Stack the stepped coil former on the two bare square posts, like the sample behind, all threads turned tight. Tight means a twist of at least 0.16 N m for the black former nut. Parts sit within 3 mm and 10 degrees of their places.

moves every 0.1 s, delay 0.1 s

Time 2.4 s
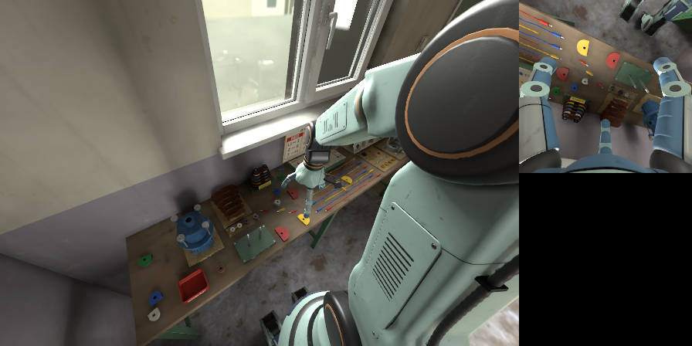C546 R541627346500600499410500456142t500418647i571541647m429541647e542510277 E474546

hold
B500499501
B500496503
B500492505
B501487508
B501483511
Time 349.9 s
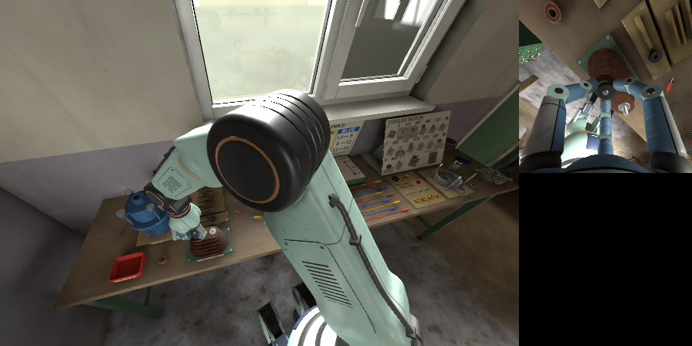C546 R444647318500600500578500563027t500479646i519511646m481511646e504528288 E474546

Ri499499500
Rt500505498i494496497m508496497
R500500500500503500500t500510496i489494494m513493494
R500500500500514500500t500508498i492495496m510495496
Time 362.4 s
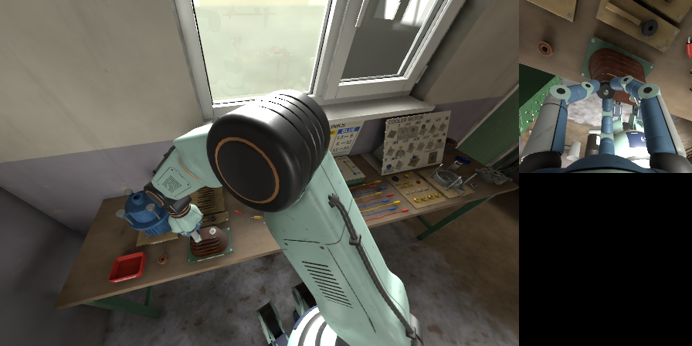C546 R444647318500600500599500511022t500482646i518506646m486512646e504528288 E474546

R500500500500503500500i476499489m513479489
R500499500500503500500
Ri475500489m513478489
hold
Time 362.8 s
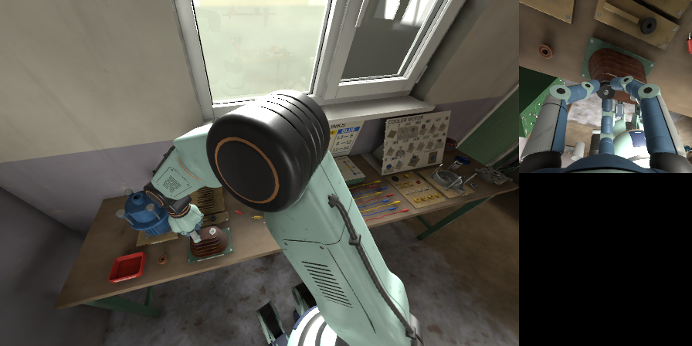C546 R443647318500600500600500507022t500482646i518507646m485512646e504528288 E474546

hold
R500500500
Rt500511495i484494492m514488492
Rt500504499i494499498m504495498
Rt500499500i501500500m499500500
Rt500497500i502502500m497501500
Rt500495500i503503500m495502500
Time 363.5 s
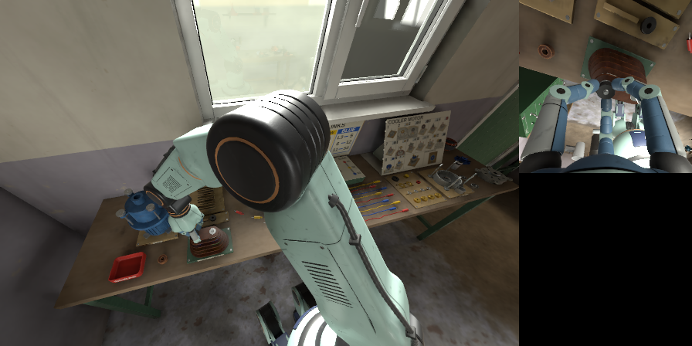C546 R443646318500600500600500507024t500481646i518509646m483511647e504528288 E474546

hold
Ri502502500
Ri502501500
R500500500500497500500t500499500i501501500m499500500
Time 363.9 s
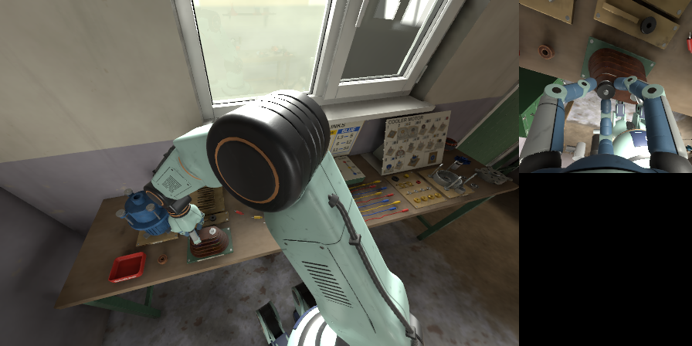C546 R443647318500600500600500507033t500476647i521511646m479513647e504528288 E474546

R500500500501482500500i501501500
R500500500501466500500t500505500i496498500m504497500
R500500500500459500500t500505500
R500500500500460500500t500505500i496498500m504497500
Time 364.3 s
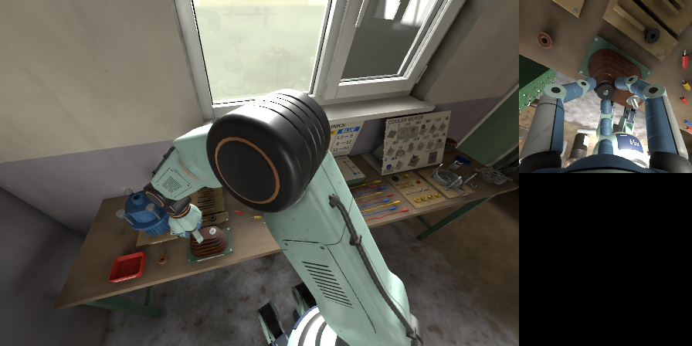C546 R443647318500600501595500533033t500476647i521512646m479513647e504528288 E474546

R500500500500475500500t500505500i496498500m504497500
Rt500500499i496498500m500500499
Rt500501499i499499499m502499499
Rt500507497i492495496m510495496
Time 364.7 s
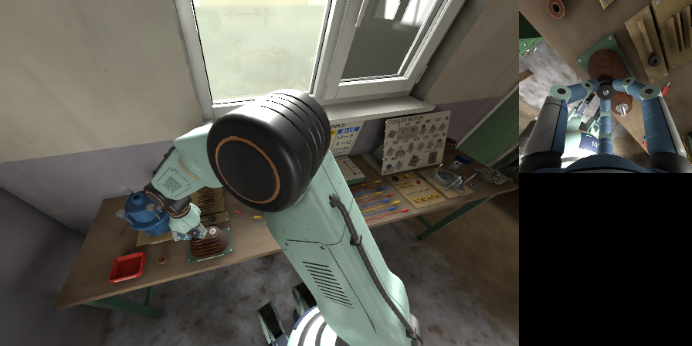C546 R443646318500600500575500566025t500481647i518510647m481510647e504528288 E474546

R500500500500502500500t500512495i487492492m516491492
R500500500500513500500t500512495i486492493
R500499500500525500500
R500499500500527500500
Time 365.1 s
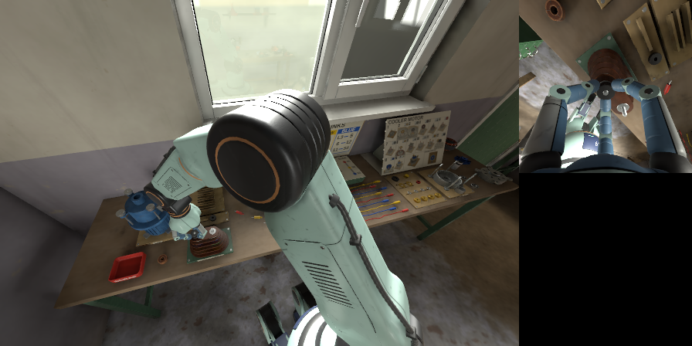C546 R443647318500600500580500559022t500482646i517509646m483510646e504528288 E474546

R500500501500523500500t500513495i483494492m514487492
R500499501500518500500t500514493i480495490m515484490
R500499500500514500500t500516492i478496489m516482488
R500500500500511500500i478498489m516481488
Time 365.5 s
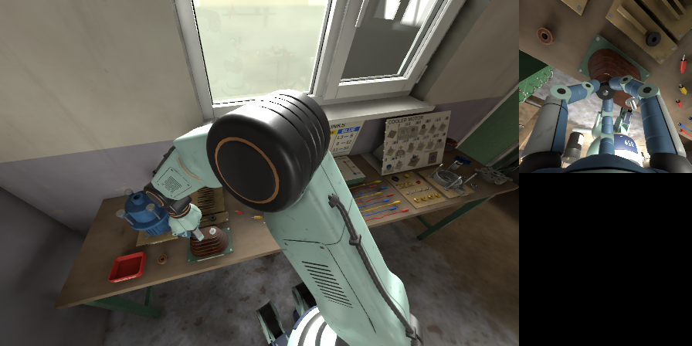C546 R443647319500600500596500528022t500482646i518505646m485513646e504528288 E474546

R501499500500509500500i477499490m516480488
R501499500500507500500t500514493i476500489
R501499500500506500500
R501499500500505500500i475502489m516480488
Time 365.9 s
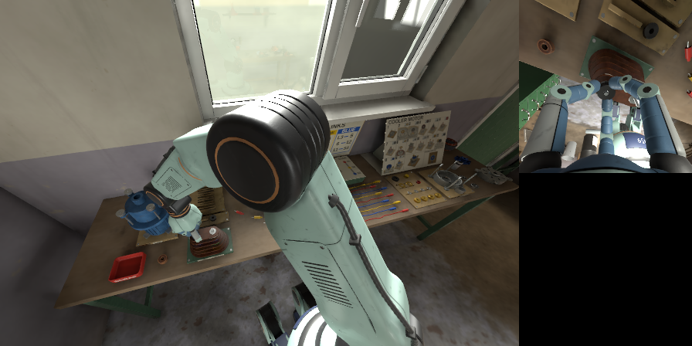C546 R443647319500600500599500515021t500483646i518504645m484512646e504528288 E474546

R501499500500505500500
R501499500500504500500i475503489m515479488
R501499500500503500500
hold
